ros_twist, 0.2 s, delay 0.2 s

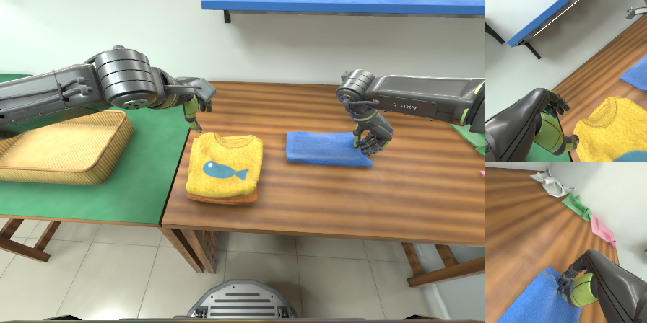R 528 -362 27, 0 0 -100, -5 -100 0, 1, tips 15 34 124, 21 50 126, 7 49 125, -13 49 122, -28 50 109. L 492 96 162, 16 -12 -98, -96 22 -18, 49, tips 15 -15 124, 21 -79 126, 4 -80 125, -12 -80 122, -28 -82 109. Base. Head 0 52. Camera 98 0 488, 62 0 -78, 0 -100 0

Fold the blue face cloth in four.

right_twist: {linear: {x: 0.000, y: 0.000, z: 0.000}, angular: {x: 0.00, y: 0.00, z: 0.00}}
right_gripper: {position: 0.052}
right_thumb: {thumb_x: 0.002, thumb_y: -0.022, thumb_z: -0.002}
right_index: {index_x: 0.000, index_y: 0.017, index_z: -0.011}
right_middle: {middle_x: -0.003, middle_y: 0.004, middle_z: -0.009}
right_ring: {ring_x: 0.004, ring_y: -0.013, ring_z: -0.007}
right_little: {little_x: 0.007, little_y: 0.021, little_z: -0.005}
left_twist: {linear: {x: 0.000, y: 0.000, z: 0.000}, angular: {x: 0.00, y: 0.00, z: 0.00}}
left_gripper: {position: 0.049}
left_thumb: {thumb_x: 0.000, thumb_y: 0.000, thumb_z: 0.000}
left_index: {index_x: 0.000, index_y: 0.000, index_z: 0.000}
left_middle: {middle_x: 0.000, middle_y: 0.000, middle_z: 0.000}
left_ring: {ring_x: 0.000, ring_y: 0.000, ring_z: 0.000}
left_little: {little_x: 0.000, little_y: 0.000, little_z: 0.000}
cmd_vel: {linear: {x: 0.000, y: 0.000}, angular: {z: 0.00}}
head: {pan: 0.00, tilt: 0.00}
